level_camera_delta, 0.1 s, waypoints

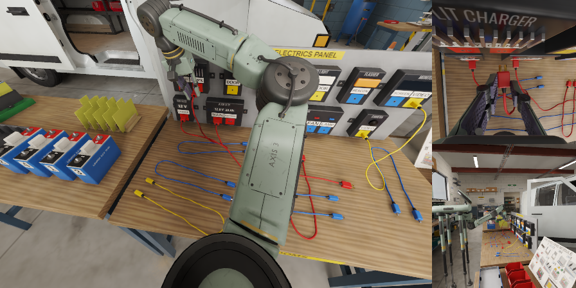R -88 294 559, 24 94 23, 96 -20 -18, 23. Base. Head 8 46. Camera 530, 0 72 70, 100 0 0

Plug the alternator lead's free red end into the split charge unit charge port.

R502500522500498500477 B500500500 E501499
